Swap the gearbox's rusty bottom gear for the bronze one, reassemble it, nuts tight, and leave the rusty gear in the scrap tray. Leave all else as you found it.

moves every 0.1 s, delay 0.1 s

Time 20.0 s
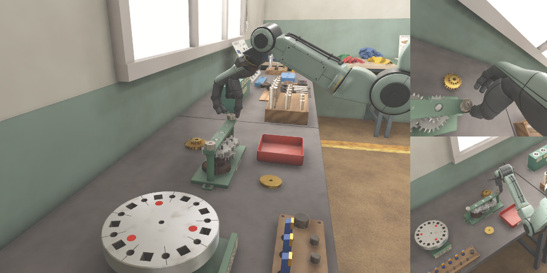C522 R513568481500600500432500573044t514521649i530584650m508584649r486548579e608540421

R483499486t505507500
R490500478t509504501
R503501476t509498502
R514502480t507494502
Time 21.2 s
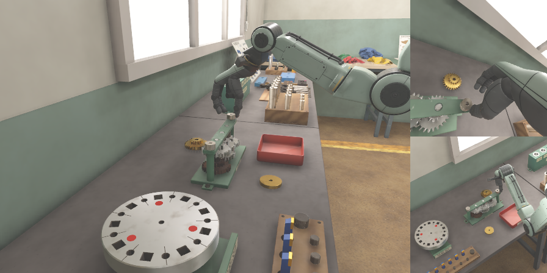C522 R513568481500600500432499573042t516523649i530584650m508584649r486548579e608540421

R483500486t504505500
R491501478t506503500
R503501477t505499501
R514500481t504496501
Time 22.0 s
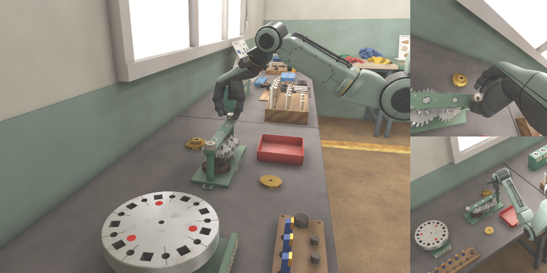C522 R516567471499600501432499573036t521529649i530584650m508584649r486548579e612541416

hold
hold
hold
hold
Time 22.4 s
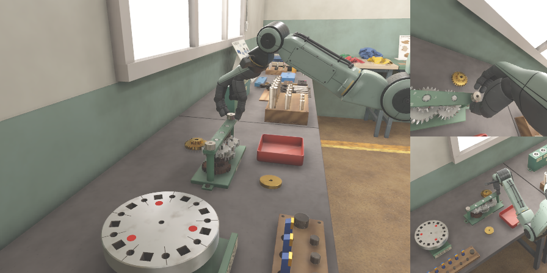C522 R516567471499600501432499573037t520528649i530584650m508584649r486548579e612542416

R501500512
R499501524
R493501524499501499500
R487500519t500502500
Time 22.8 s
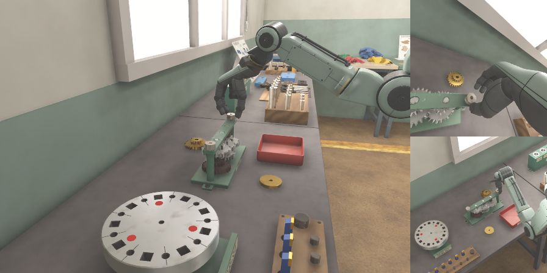C522 R516567477500600500432500574039t518526649i530584650m508584649r486548579e611541418

R481500508t502503500
R478499497t503503500
R482499485
R491500478t504498500
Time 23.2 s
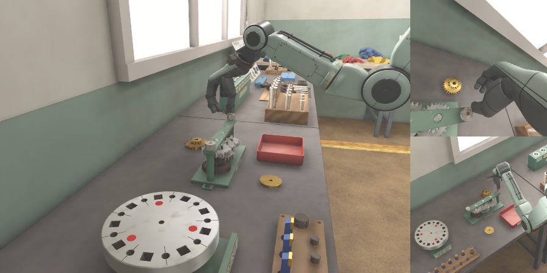C522 R508567480501600500433501574033t518532648i530584650m508584649r486548579e604538422

R504500478
R514500482t500495500
R523500489t498495501
R525499495t497496501
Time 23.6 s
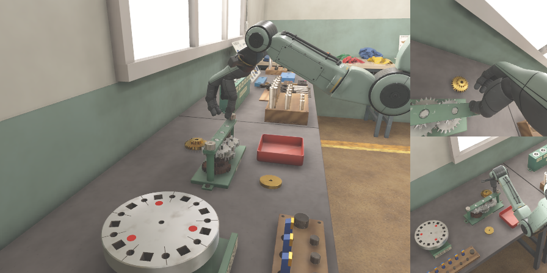C522 R511567472500600500433500574035t523530648i530584650m508584649r486548579e606539419

R516500499
R506500500t499500500
Rt499502499
hold
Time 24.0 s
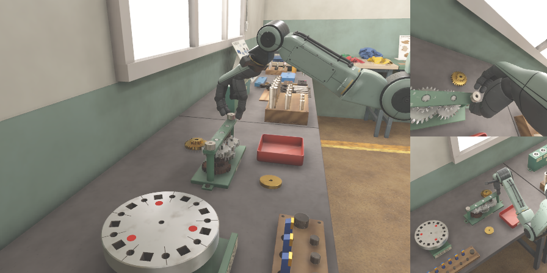C522 R517567471500600500433500574038t520527649i530584650m508584649r486548579e612541416

Rt500501500
hold
R500500500
hold
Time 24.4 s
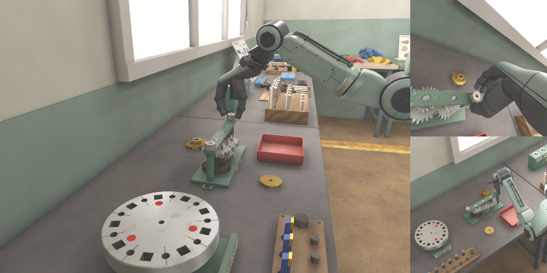C522 R517567471500600500433500574036t520529649i530584650m508584649r486548579e612541416

Rt500501500i500499500m500499500
R499502500t500505500i500496500m500496500
R499503500m500496500
Rt500505500i500496500m500496500
Rt500504500i500496500m500496500
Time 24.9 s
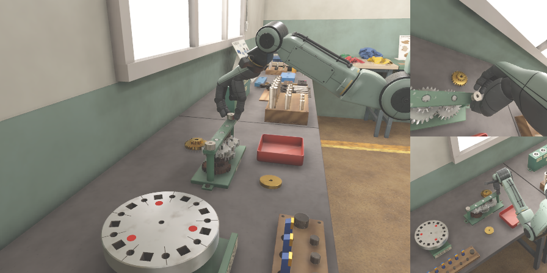C522 R516568471500600500433500574029t520533649i530580650m508580650r486548579e612541416

Rt500504500i500496500m500496500
Rt500499500i500496500m500496500
Ri500495500m500495500
Ri500495500m499500500
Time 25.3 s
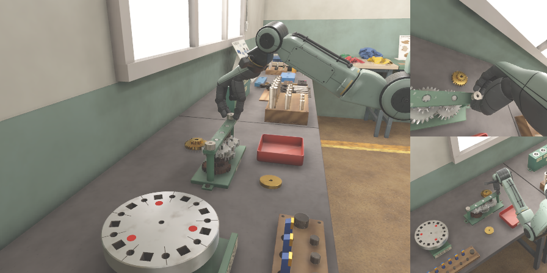C522 R516568471500600500433500574023t520534649i530575650m508576650r486548579e612541416

Ri500498500m500501500
Rt500508498i500498499m500497499r500500499
Rt501513497i499496498m500494498r500500496
Rt500509498i499497499m500496499
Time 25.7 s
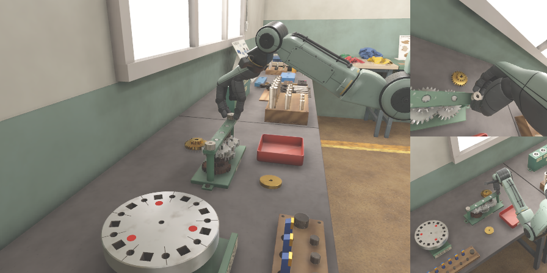C522 R516568471500600500433500574021t520535648i531573650m508575650r486548579e612541416

Rt501510498i499495498m500495498r500500496
Rt501511497i499494498r500500497
Rm499494498r500500497
Rr500501497
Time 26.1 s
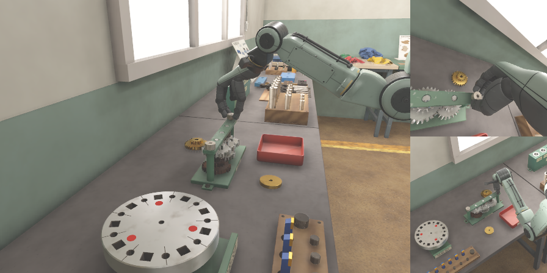C522 R516568471500600500433500574019t520536648i531573649m508575650r486548574e612541416

Rr500501497
hold
Rr500501497
R500500500500498500500
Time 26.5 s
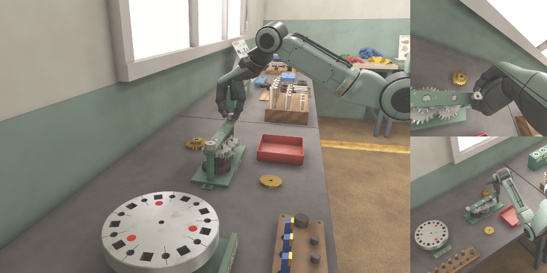C522 R516568471500600500433500574019t520536648i531573649m508574650r486549570e612541416

R500500500500486500500
R501500500500473500500r500502499
R501500500500467500500t501512497r500502499
R500500500500466501500t501514496i499493498m500493497
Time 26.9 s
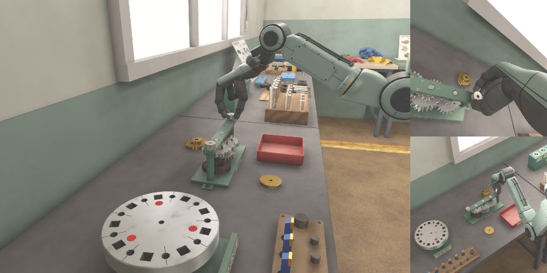C522 R516568471501600500415500553019t520536648i531573649m507574650r486551568e613542418

R500499501500473501500t501516496i499492498m500492497
R500496501499486500500
R500495500
hold
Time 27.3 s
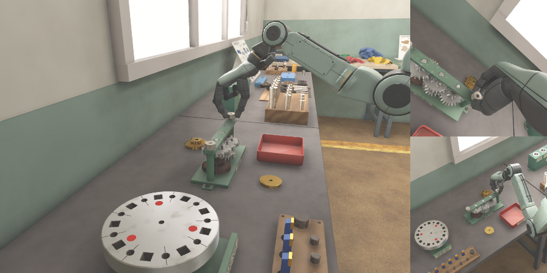C522 R516567471500600500403500523018t520536648i531573650m508574650r486552568e612541422

hold
hold
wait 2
R499492500
R496485498t501514496
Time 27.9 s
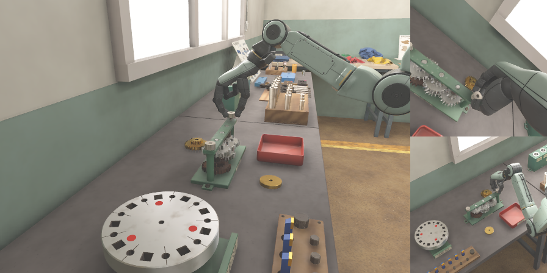C522 R516566471500600500403500524018t520536648i531573650m508574650r486552568e612540422

R484488491500501500500t501513496i499493498m500493497
R471497485500502500500t501513497i499494498
R463507480500502500500t501512497
R459514478500502500500m500494497
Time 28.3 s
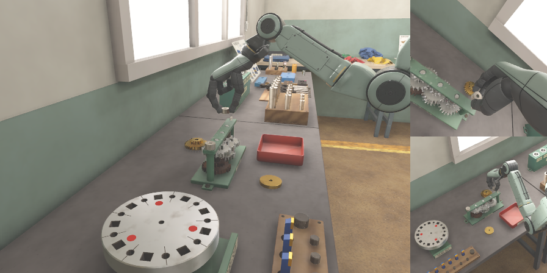C522 R510562468500600500403500525018t520536648i531573650m508574650r486552568e607539423

R458517478
R460517479501502501500m500494498
R464519481
R468522482500502501500t501512497
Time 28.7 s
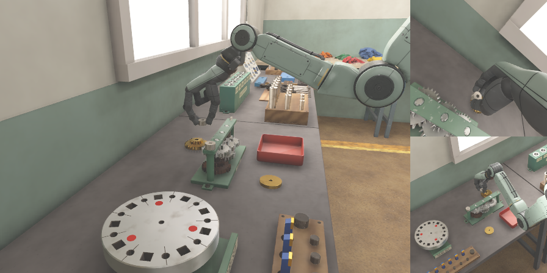C522 R491569458501600500404501528019t520536648i531572650m508574649r486552568e597535421

R474528486
R482534490500501501500
R491536495
R497534499
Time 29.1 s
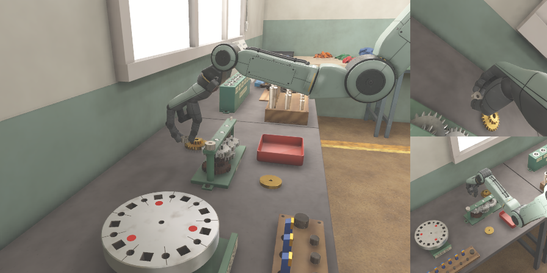C522 R480582452501600500405501530019t520536648i531572650m508574650r486552568e590532420

R500525500
R501516500
hold
R500502501
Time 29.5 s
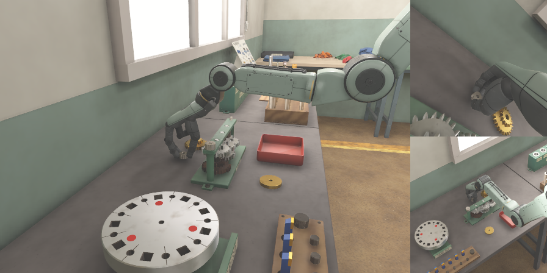C522 R479593451501600500405501530019t520536648i531572650m508574650r486552568e590532419

hold
hold
hold
R500501500t501506499i499497499m500497499
R500502500t500499500i500499500m500499500
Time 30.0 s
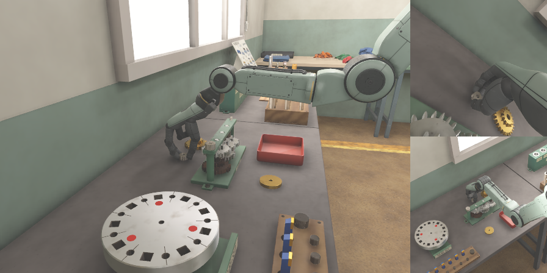C522 R479594452500600500405500530019t520536648i531572650m508574650r486552568e590532420

Ri500501500m500501500
hold
Rt500500499i500501500m500502500
R500499500t500499500i500502500
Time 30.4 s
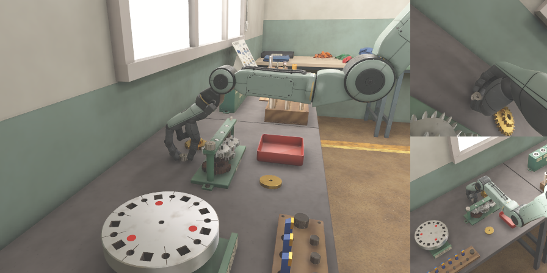C522 R479594452500600500405500530022t519534649i531574650m508575650r486552568e590531420

R500495500t500495500i500506500m500506500r500500501
R500488500t500492500i500511500m500509500r500498505
R501476500t500495500i500509500r500497508
R501465498500501500500m500504500r500497508
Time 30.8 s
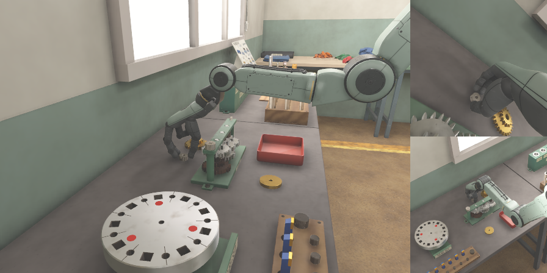C522 R479592452500600500405500530032t519529649i531580650m508581650r486551569e590532420

R504459493500504500500r500499506
R508459486500506500500r500500504
R513466476500509499500
R518473468500511499500
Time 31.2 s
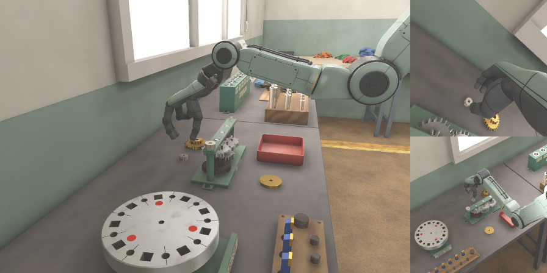C522 R480575449499600500406499535039t519527649i531585650m508585650r486549578e592533417

R521478460500512499500r500500501
R524481456500513499500
R525483455500513499500
R524486456499513499500
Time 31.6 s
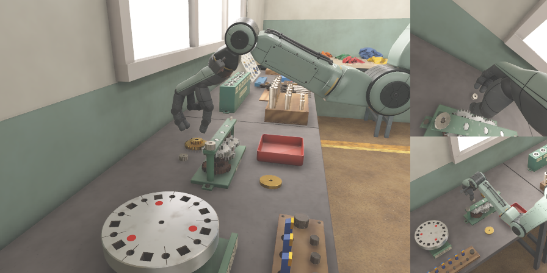C522 R489564432499600500414499552039t519527649i531585650m508585650r486549580e598537409

R520499463499512499500
R515514473500510499500
R508520485
R502518495
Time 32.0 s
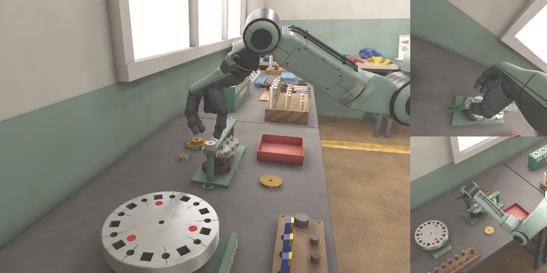C522 R498563416499600500425499566039t519527649i531585650m508585650r486549580e603540402

R500510500499500499500
R500503500
hold
hold
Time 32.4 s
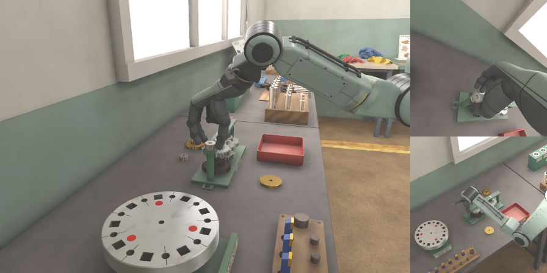C522 R499568415500600500426500567039t519527649i531585650m508585650r486549580e605540401

hold
hold
R500502500t500501500i500499500m500498500
R501503500t500505500i500495500m500495500
